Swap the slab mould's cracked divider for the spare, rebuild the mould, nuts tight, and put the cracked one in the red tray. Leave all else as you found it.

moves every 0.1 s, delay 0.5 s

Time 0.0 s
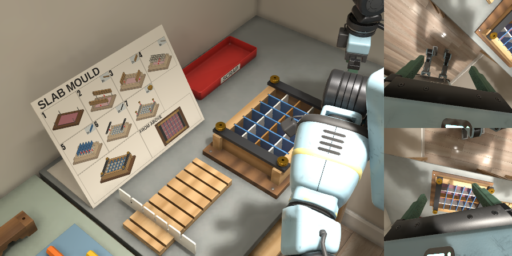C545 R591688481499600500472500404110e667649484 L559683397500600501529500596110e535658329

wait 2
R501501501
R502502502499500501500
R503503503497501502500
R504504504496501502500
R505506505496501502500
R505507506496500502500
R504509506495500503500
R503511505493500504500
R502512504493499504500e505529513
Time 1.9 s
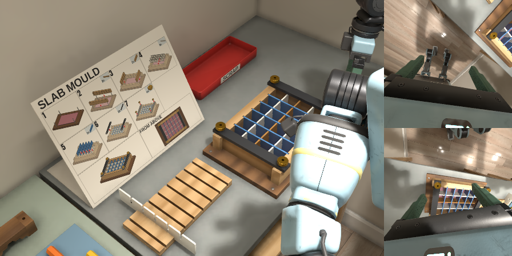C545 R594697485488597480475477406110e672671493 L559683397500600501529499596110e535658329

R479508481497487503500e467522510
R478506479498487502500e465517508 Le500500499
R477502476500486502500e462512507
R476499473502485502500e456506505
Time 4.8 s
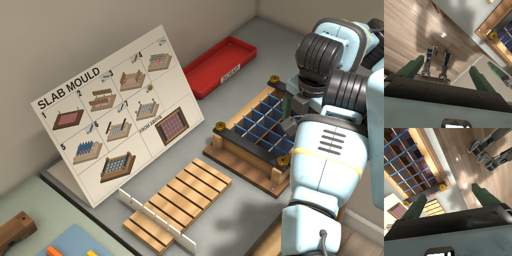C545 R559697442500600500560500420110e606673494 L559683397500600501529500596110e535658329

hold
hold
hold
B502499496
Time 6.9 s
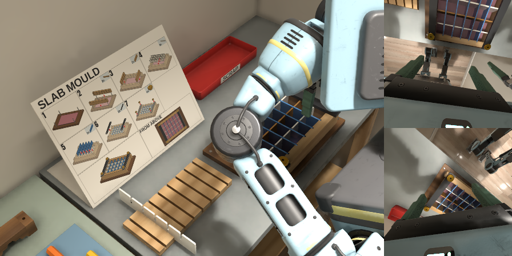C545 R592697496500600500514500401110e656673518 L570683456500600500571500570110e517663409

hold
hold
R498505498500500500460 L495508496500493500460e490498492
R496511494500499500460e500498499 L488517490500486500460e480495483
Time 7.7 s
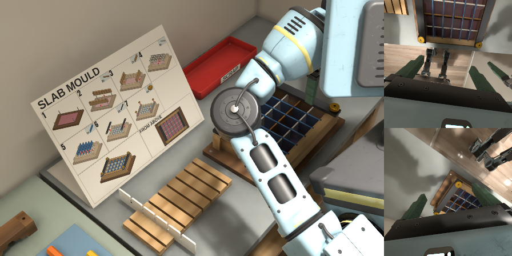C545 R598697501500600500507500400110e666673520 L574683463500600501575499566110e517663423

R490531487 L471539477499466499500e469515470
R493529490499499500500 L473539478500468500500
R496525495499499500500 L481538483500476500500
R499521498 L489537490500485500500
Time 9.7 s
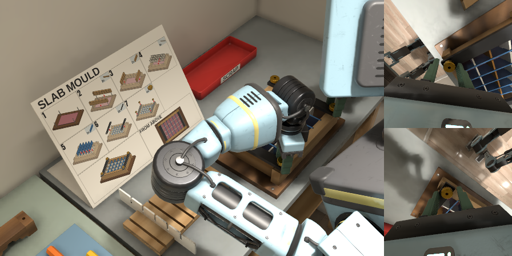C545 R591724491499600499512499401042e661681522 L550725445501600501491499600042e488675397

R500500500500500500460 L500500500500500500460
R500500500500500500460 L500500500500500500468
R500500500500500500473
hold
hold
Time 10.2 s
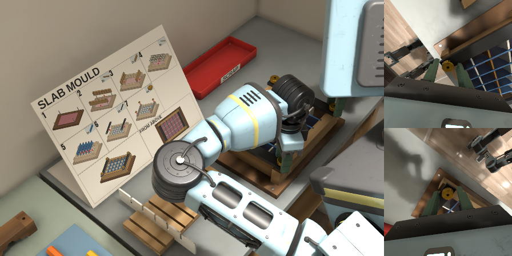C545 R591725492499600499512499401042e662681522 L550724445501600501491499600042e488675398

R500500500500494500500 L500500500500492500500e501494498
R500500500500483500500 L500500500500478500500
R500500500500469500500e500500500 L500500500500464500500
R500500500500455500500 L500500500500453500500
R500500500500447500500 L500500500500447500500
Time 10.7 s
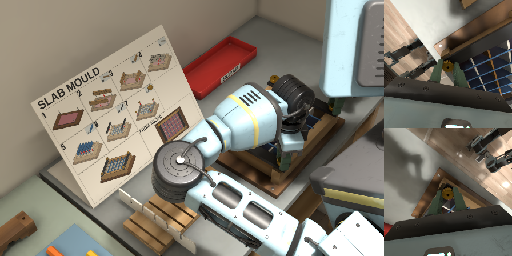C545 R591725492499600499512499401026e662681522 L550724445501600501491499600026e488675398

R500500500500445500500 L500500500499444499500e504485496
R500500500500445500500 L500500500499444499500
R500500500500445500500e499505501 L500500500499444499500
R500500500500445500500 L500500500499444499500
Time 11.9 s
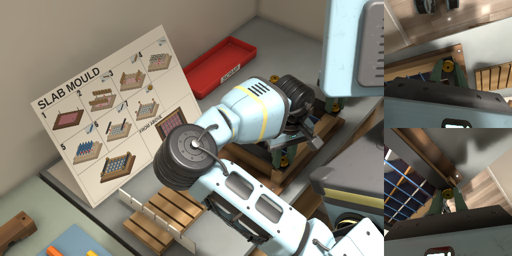C545 R591725492499600499591501540026e660688523 L550724445501600501410501456026e493660393

R499500500500461500500 L499499500499457500500e498504501
R499500500500476500500 L499500500499471500500e494512504
R499500500500489500500 L499500500499487500500
hold
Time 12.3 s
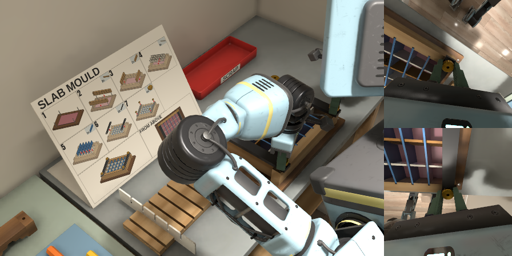C545 R591725492499600500533501594026e659690524 L550724445501600501472501404026e496653391

hold
R499500500500501500510 L499500500500500500510
R499500500500501500507 L499500500500500500507
hold
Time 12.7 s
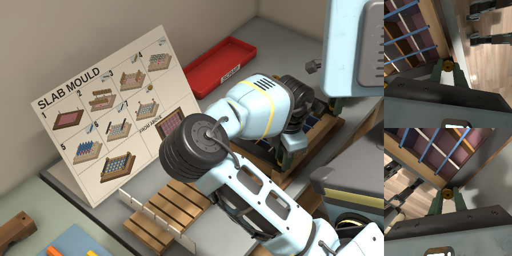C545 R591725492499600500476500597026e658692524 L550724445501600501533501406026e496653391

hold
R501500500500504500500 L501500500499504500500
R500500500500522500500e503495500 L501500500500523500500
R500500500500541500500 L500500500501544500500
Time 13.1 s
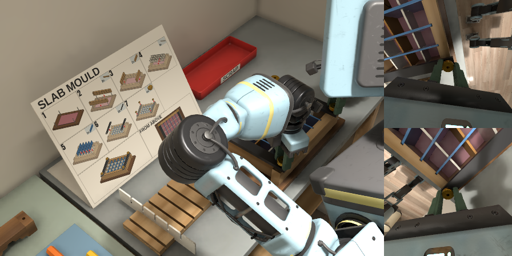C545 R591725492499600500473500596027e658693524 L550724445501600502536501407028e496653391

R500500500500552500500 L499500499501554500500
R500500500499555500500e502493499 L500500500500555501500
R500500500500555500500 L500500500500555501500
R500499500500556500500 L501500500501556500500
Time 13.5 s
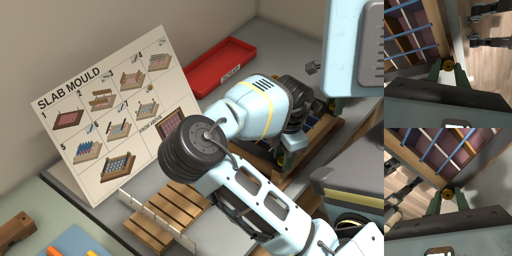C545 R591724492499600500476500597033e658692524 L550724445501600501534501406033e496653391

R500500500500556500500e502493499 L500500500501555500500e495513503
R500500500500556500500 L500500500500556500500
R500500500500556500500 L500500500500556500500
R500500500500556500500e503492499 L500500500501555500500
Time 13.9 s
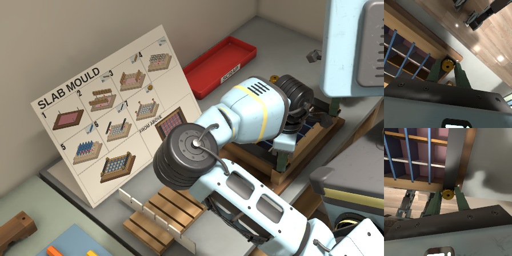C545 R591725492499600499544501590033e659690524 L550724445501600501464501407033e492660393

R500500500500555500500 L500500500501555500500
R500500500500555500500 L500500500501556500500
R500500500500556500500e502493499 L500501500500556501500e499513505
R500500500500556500500 L500500500500556501500
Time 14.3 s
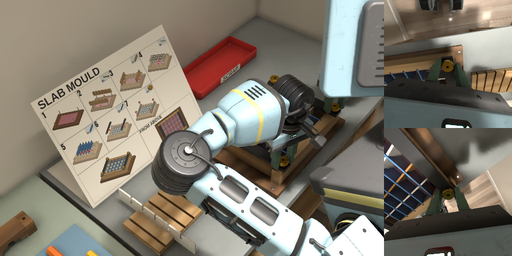C545 R591724492499600499596501528033e660687523 L550724445501600501407501464033e490667395

R501499500500555500500 L500500500500555500500e499509503
R500500500500556500500 L500500500501556500500
R500500500500556500500e502491498 L500500500501555500500
R500500500499556500500 L500501500500556500500
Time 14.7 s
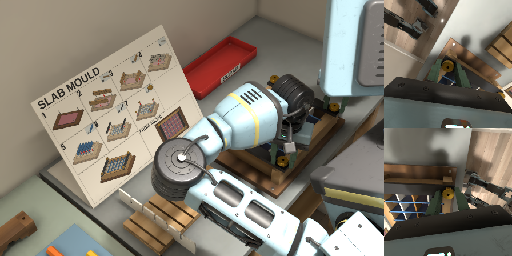C545 R591724492499600499590501457033e661684523 L550724445501600501406501535033e488673397

R500499500500556500500 L500500500500556500500
R500500500500556500500 L500500501500556500500e500511504
R500500500500555500500e502492498 L500500500500555501500
R500500500500555500500 L500500500501555501500
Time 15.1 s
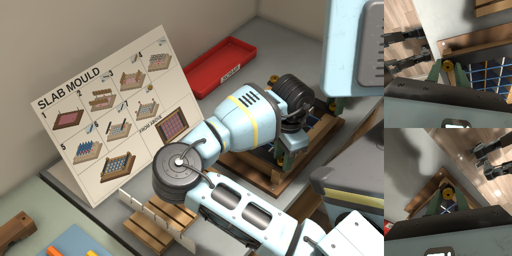C545 R591724492499600500519500402033e662681522 L550724445501600501473499596033e488678398

R500500500500555500500 L500500500501556500500
R500500500500556500500e502492498 L500501500500556500500e499510504
R500500501500556500500 L500500500500555500500
R500500500500556500500 L500500500500556500500e501504502
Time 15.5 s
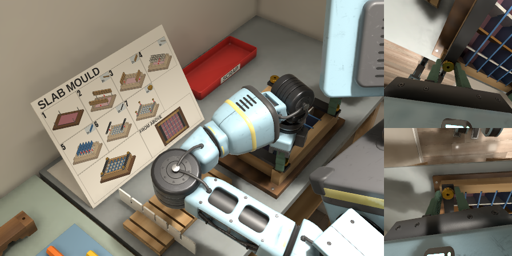C545 R591724492499600500440499420033e662678522 L550724445501600501553499585033e488684400

R500500500500554500500 L500500500500555501500e500494499
R500500500500550500500 L500500500501551501500
R500500500500531501500 L500500500501532500500
L500501500500512500500
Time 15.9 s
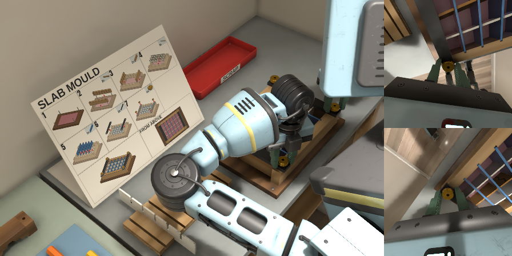C545 R591725492499600499401499490033e663675521 L550724445501600501598499519033e488688401

R500499500500501500500
hold
R500500500500500500467 L500499500500499500467
hold
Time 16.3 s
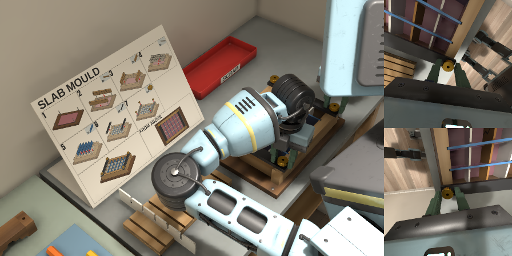C545 R591724492499600499423500564033e664672520 L550724445500600501582500442033e488688402

L500500500500500500500
hold
R499500500500496500500 L500500500500497500500
R499500500500479500500 L500500500500480500500e499494498
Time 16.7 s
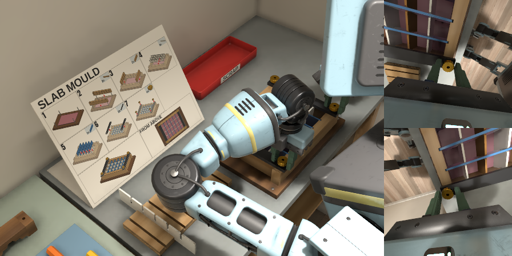C545 R591724492499600499430500571033e664672520 L550724445500600501575500434033e488689402

R499500500500460500500e500503501 L500500500500461500500
R500500500500449500500 L500500500500450499500
R500500500500445500500 L500500500500446499500
R500500500500445500500e499507502 L500500500499445499500e499489498
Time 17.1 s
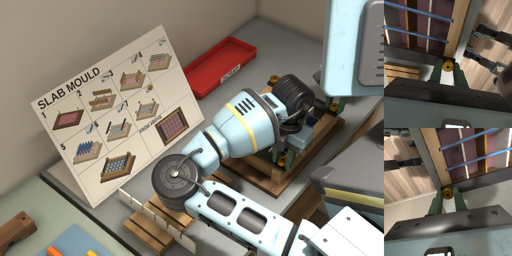C545 R591724492499600499430500571026e664672520 L550724445500600501575500434026e488689402

R500500500500444500500 L500500500499444499500
R500500500500444500500 L500500500499444499500
R500500500500444500500e499506502 L499500500500444499500e501488495
R500500500500445500500 L499500500500444499500
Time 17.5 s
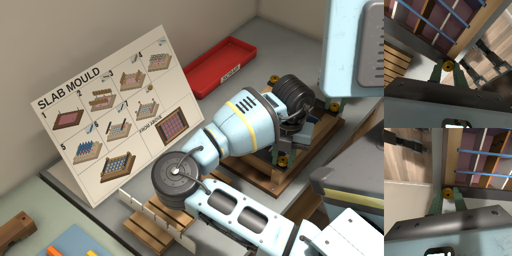C545 R591724492499600499404499528026e664674520 L550724445500600502597500478026e488686401

R500500500500444500500 L499500500500444499500
R500500500500444500500e499507502 L499500500500444500500e501486495
R500500500500444500500 L499500500499444500500
R500500500500444500500 L499500500499444500500
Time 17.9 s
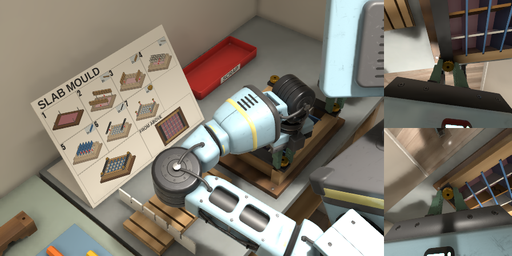C545 R591724492499600499414499448026e663677521 L550724445500600501583499556026e488682400

R500500500500444500500e499506501 L499500500499444500500e502487496
R500500500500444500500 L499500500499444500500
R500501500500444500500 L499500500499444500500
R500501500500444500500e499505501 L499500500499444500500e503485495
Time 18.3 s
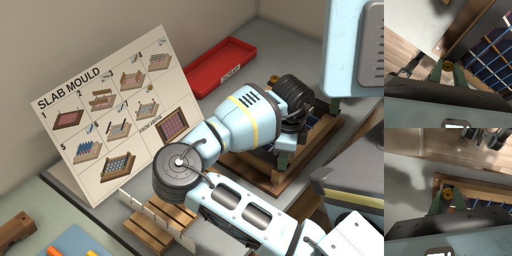C545 R591724492499600499480499402026e662680522 L550724445501600501515499599026e488676398

R500501500500445500500 L499500500499445500500
R500501500500444500500 L500500500499444499500
R500501500500445500500e498506501 L500500500499445499500e505484495
R500501500500444500500 L500500500499445499500
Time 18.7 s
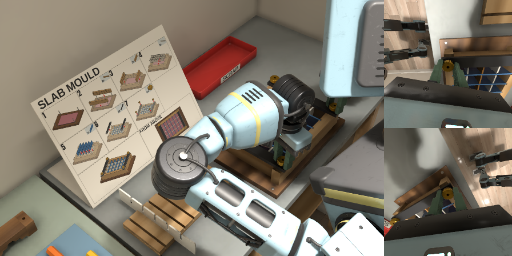C545 R591724492499600500559500419026e661683522 L550724445501600501437499577026e489671396

R499501500500444500500 L500500500499444499500
R499501500500445500500e499505501 L500500500499444499500
R499501500500444500500 L500499500499444500500e508482495
R499501500500444500500 L500499500499444500500
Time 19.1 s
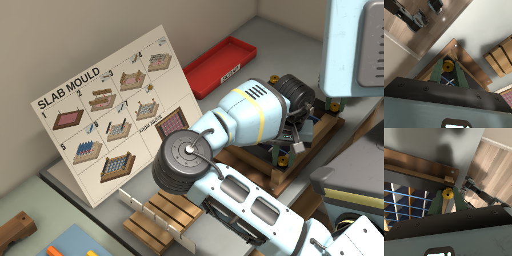C545 R591724492499600500599501489026e660686523 L550724445500600501400500505026e491665395

R499501500500444500500 L500499500499445500500
R499501500500446500500 L500500500499447500500e499501500
R499501500500452500500 L500500500499453500500e495509502
R499501500500471500500 L500500500500471500500
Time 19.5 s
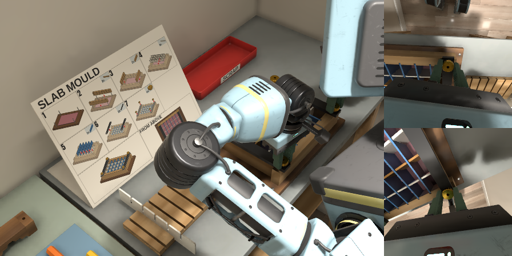C545 R591724492499600499576501565026e660688523 L550724445501600501429501430026e493658393

R499501500500489500500
hold
hold
R499501500500500500510 L500500500500500500510
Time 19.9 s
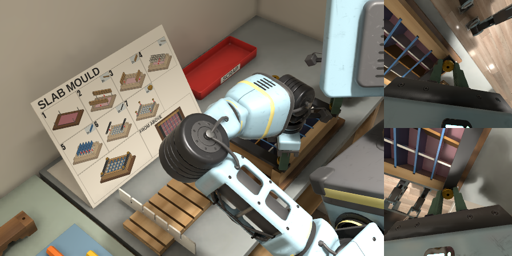C545 R591724492499600499513501599026e659691524 L550724445501600501493501400026e496653391

R499501500500500500507 L500500500500500500507
hold
hold
hold
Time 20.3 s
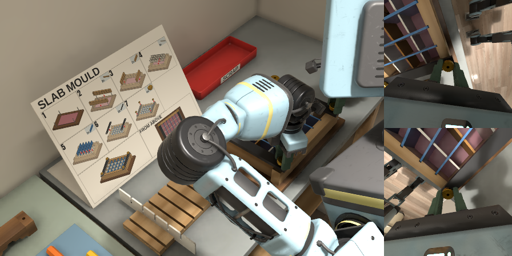C545 R591724492499600499477500597026e658692524 L550724445500600501528501404026e495654392

hold
R500500500500504500500 L500500500500504500500
R500500500500522500500e503495500 L500500500500523500500
R500500500500541500500 L500500500500543500500
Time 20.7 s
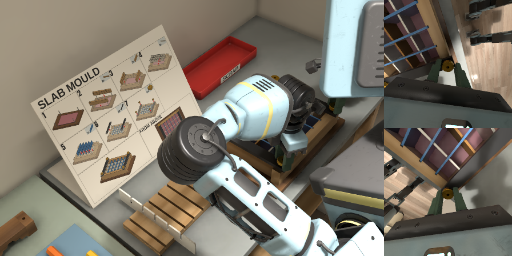C545 R591724492499600499476500597026e658692524 L550724445501600501528501404033e495654392

R500499500500551500500 L500500500500553500500
R500500500500554500500e502492499 L499500500500555500500
R500500500500555500500 L499500500500555500500
R500500500500556500500 L500500500501556500500
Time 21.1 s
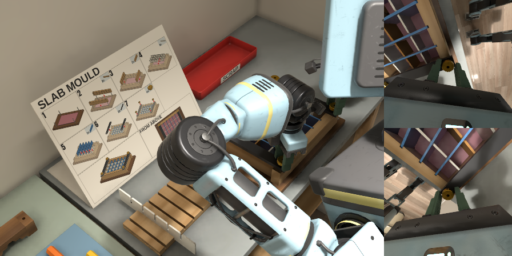C545 R591724492499600499478500598033e658692524 L550724445500600501525501403033e495654392

R500500500500555500500e502494499 L500501500501555500500e496514504
R500500500500556500500 L500500500501556500500
R500500500500556500500 L500500500501556500500
R500500500500556500500e503493499 L500500500500556500500
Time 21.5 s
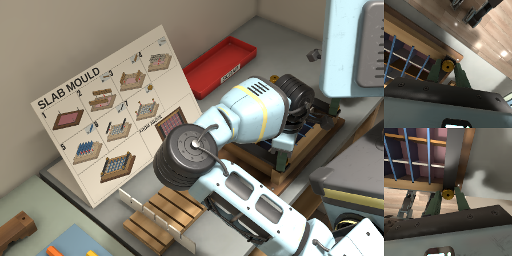C545 R591724492499600499536501593033e659690524 L550724445501600501465501406033e492661394

R500500500500555500500 L500500500500556501500e498511504
R500499500500555500500 L501500500501556501500
R501500500500556500500e503494499 L501500500501556500500
R500500500500556500500 L500501500500555500500
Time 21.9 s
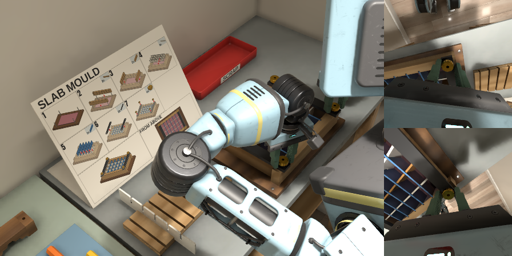C545 R591724492499600499596501526033e660687523 L550724445501600501404501472033e490668395

R500500500500556500500e502492498 L499500500500555500500e499511504
R500500500500556500500 L500500500500556500500
R500500500500556500500 L500500500501556500500
R500500500500556500500e502492498 L500500500501556500500e498510503
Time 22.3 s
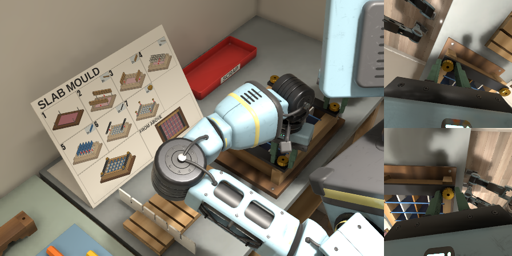C545 R591724492499600499585501447033e661684523 L550724445500600501415500553033e489674397

R500500500500556500500 L500500500500556500500
R500500500500555500500 L500500500500555501500
R500500500499555500500e502493498 L500500500501555500500
R500500500500556500500 L500501500500556500500
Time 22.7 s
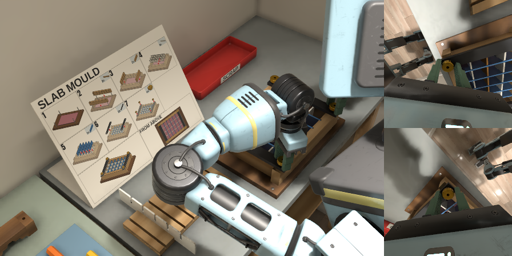C545 R591724492499600500517500402033e662681522 L550724445501600501481499598033e488679399

R500499500500556500500 L500500500500556501500e501508504
R500500500500555500500 L500500500501556501500
R500500501500556500500e503490497 L500500500501556500500
R500500500500555500500 L500501500500555500500e501505502
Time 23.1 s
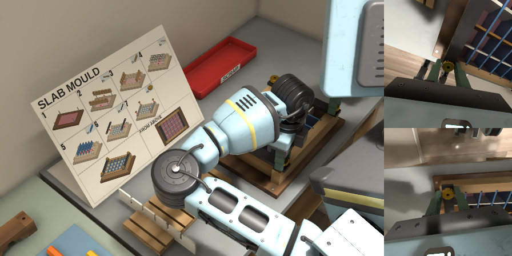C545 R591724492499600500439499420033e662679522 L550724445501600501560499580033e488684400

R500499500500554500500 L500500500500555500500e500495499
R500500500500548500500 L500500500500551500500
R500500500500529500500 L500500500500532500500e500500500
R500500500500511500500
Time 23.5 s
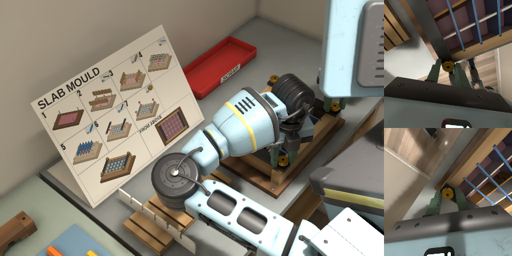C545 R591724492499600499400499491033e663676521 L550724445501600501600499509033e488689402

R500500500
L500500500500500500500
hold
hold
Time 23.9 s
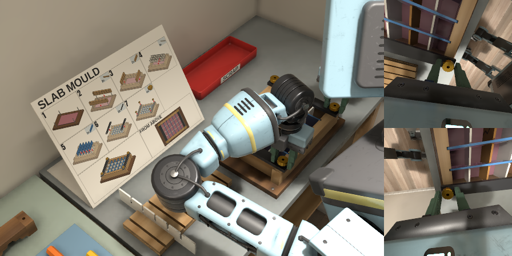C545 R591724492499600499423500564033e664672519 L550724445501600501576500435033e488690402

R500500500500499500467 L500500500500500500467
hold
hold
hold
R500500500500497501500 L500500500500496500500
